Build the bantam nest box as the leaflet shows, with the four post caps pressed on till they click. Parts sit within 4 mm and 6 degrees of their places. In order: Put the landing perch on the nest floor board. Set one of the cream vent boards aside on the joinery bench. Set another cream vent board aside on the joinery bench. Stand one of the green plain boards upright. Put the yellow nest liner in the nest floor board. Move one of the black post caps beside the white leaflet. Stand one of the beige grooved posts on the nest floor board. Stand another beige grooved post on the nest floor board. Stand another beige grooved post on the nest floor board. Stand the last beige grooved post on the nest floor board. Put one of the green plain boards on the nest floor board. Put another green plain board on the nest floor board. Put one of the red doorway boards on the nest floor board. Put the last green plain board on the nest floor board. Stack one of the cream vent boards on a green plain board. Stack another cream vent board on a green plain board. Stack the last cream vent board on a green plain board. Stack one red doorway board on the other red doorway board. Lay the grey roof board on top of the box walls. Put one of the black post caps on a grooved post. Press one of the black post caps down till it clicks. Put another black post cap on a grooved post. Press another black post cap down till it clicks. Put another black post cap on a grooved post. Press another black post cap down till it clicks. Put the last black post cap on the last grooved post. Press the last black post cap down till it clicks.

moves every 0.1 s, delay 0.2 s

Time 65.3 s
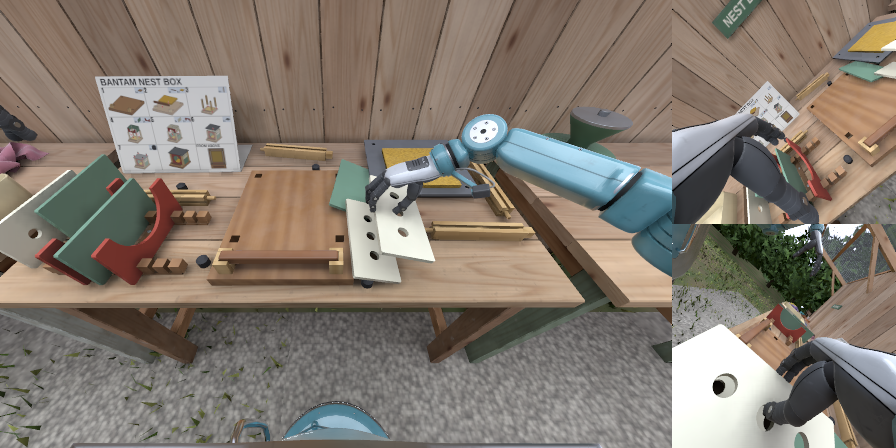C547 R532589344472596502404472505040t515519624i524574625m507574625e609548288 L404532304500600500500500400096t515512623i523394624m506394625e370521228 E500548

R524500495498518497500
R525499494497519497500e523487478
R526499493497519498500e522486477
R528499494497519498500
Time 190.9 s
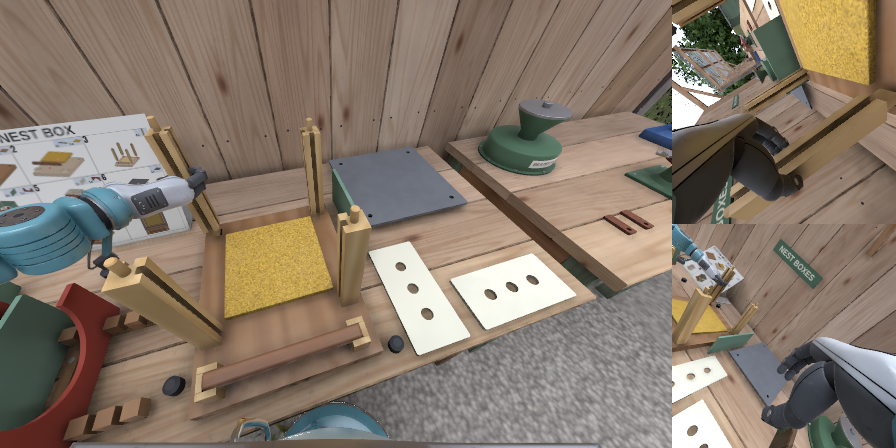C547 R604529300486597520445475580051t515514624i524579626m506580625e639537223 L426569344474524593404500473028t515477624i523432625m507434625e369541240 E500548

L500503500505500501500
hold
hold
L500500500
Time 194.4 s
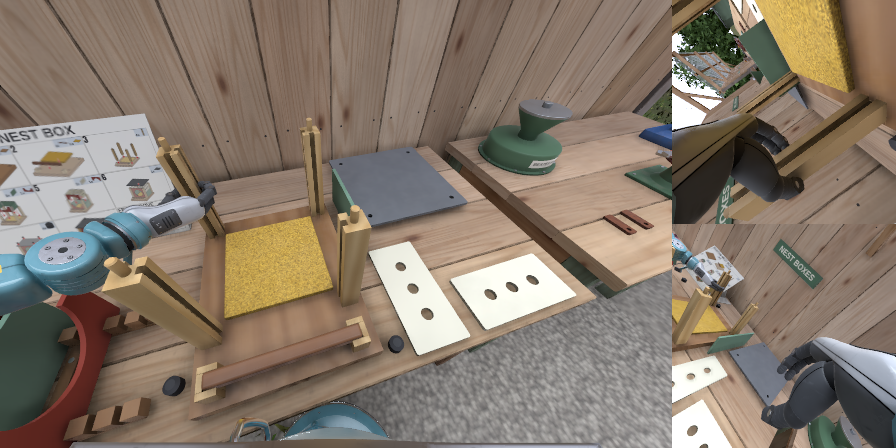C547 R604529300486597520445475580051t515514624i524579626m506580625e639537223 L426578344473517595404499472036t515480624i523428626m506430625e370544242 E500548

hold
hold
hold
L502498493
L504495483t500497500i500501500m500501500
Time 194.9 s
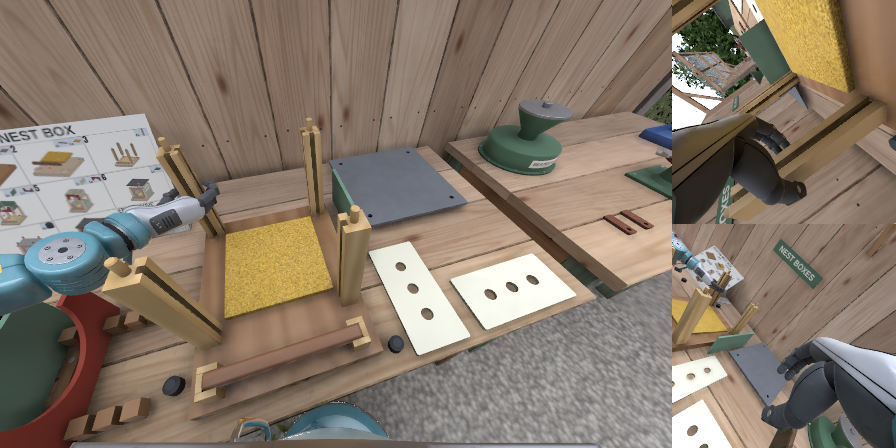C547 R604529300486597520445475580051t515514624i524579626m506580625e639537223 L426578344473517595404499472050t515486624i524421626m506420625e370544242 E500548

L506485478t500493500i500505500m500505500
L507473478
L505469485t500495500i500506500m500505500
L502472493t500497500i500505500m500505500
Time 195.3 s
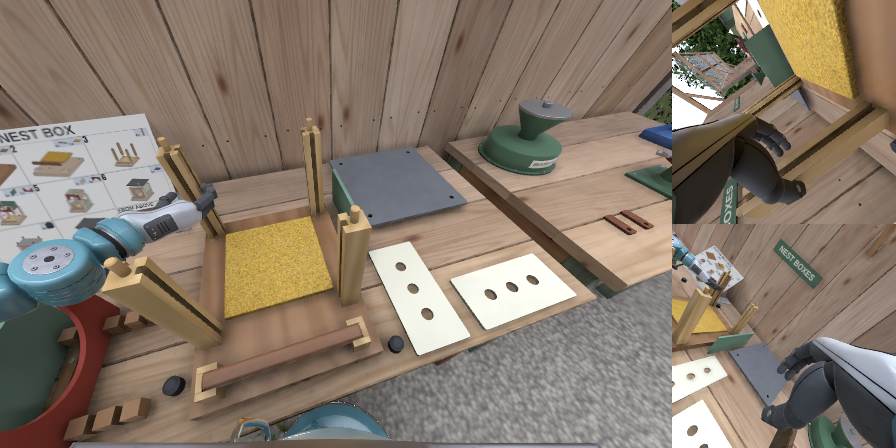C547 R604529300486597520445475580051t515514624i524579626m506580625e639537223 L427575339472517595404499472046t515483624i524422626m506422625e369542238 E500548

L500482499t501494499i500504499m500503499
L500492500t500501500i500501500m500501500
Lt500496499i500503499m500502499
Lt501488498i500507499m500507499
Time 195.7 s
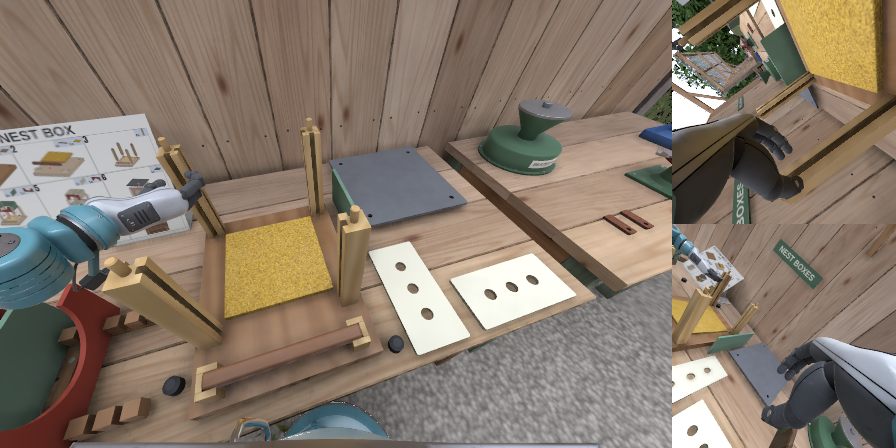C547 R604529300486597520445475580051t515514624i524579626m506580625e639537223 L429564334473517595404499472034t515477624i523429625m506428625e368538234 E500548

Lt500501500i501500500m500500501
Li500497501m500499501 B499501502
Lm500497501 B496508513
Lt500503501 B492519529
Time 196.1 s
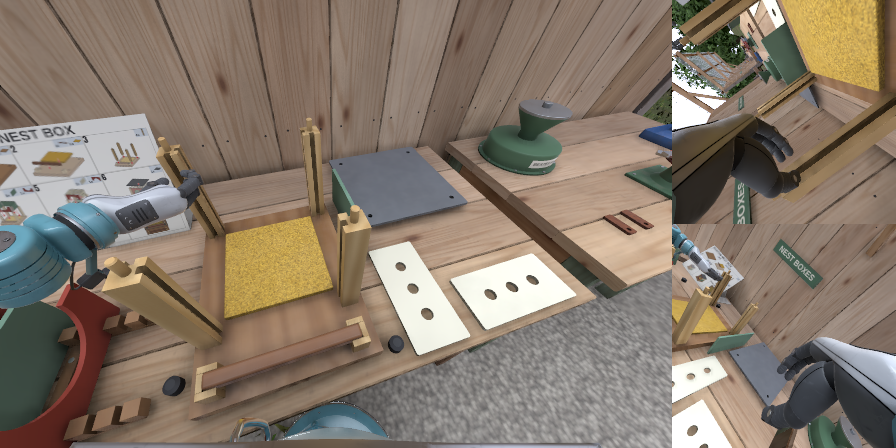C547 R604529300486597520445475580051t515514624i524579626m506580625e639537223 L429564334473517595404499472022t516470623i524433625m506432624e368538233 E500548

B486530546
B482538557
B480541563
B481539561
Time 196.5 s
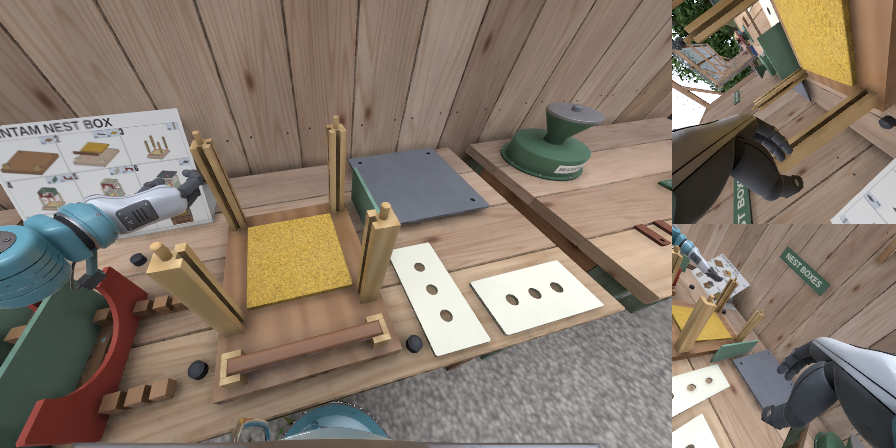C547 R604529300486597520445475580051t515514624i524579626m506580625e639537222 L429564334472517595404499472033t515477624i524429626m506429625e368538233 E500548

B484534553
B488526540
B493515524
hold
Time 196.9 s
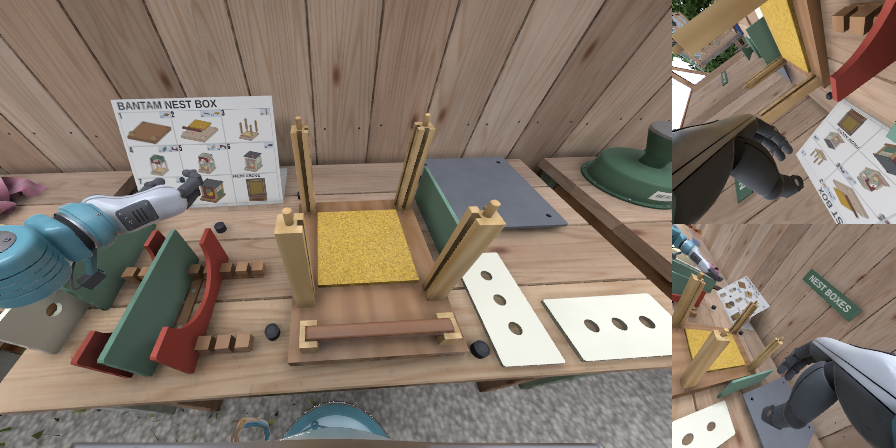C547 R604529300486597520445475580051t515514624i524579626m506580625e640537223 L429564334473517595404499472033t515477625i524429626m506429625e369538234 E500548

hold
hold
hold
hold
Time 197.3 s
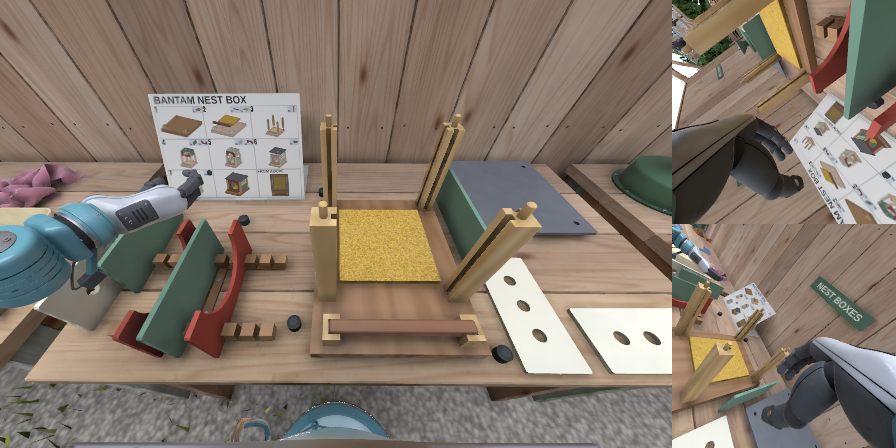C547 R604529300486597520445475580051t515514624i524579626m506580625e639537223 L429564334473517595404499472033t515477625i524429626m506429625e368538233 E500548

hold
hold
L499500498496500500500
L499499495492501499500
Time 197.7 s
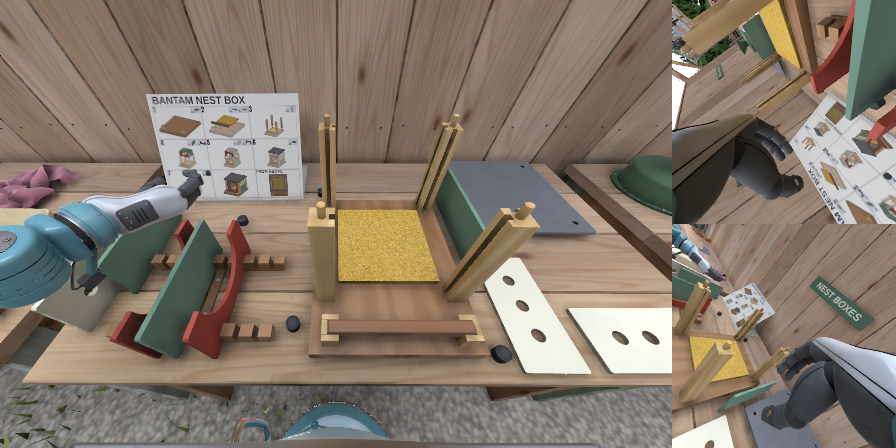C547 R604529300486597520445475580051t515514624i524579626m506580625e639537223 L429564334473517595404499472033t515477625i524429626m506429625e368538233 E500548

L500498492488503498500
L500497491485503497500
L499497490483503497500
L499498489482503496500
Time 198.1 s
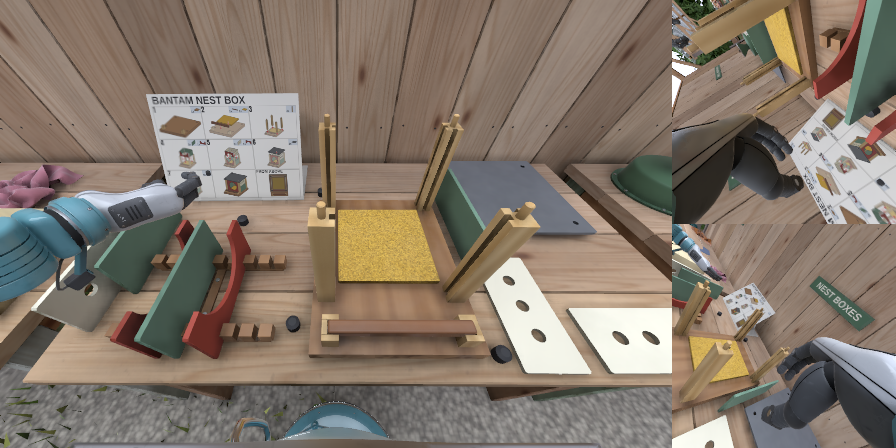C547 R604529300486597520445475580051t515514624i524579626m506580625e639537223 L429564333474527593403498474033t515477625i524429626m506429625e368536231 E500548

L499498488481504496500
L500498487481504496500
L500498486481504497500
L500499486482504497500
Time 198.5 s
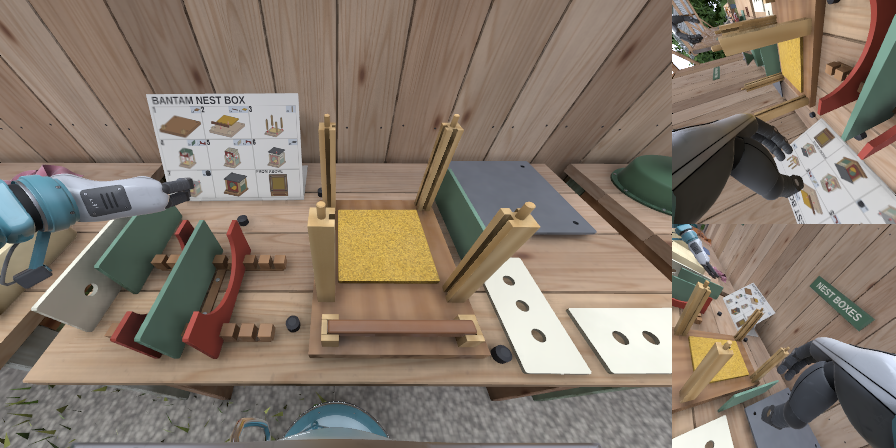C547 R604529300486597520445475580051t515514624i524579626m506580625e639537223 L428563328480550584402497479033t515477625i524429626m506429625e368533229 E500548

L500499486482503496500
L500499486481503496500
L500499485481504497500
L500501486482504497500
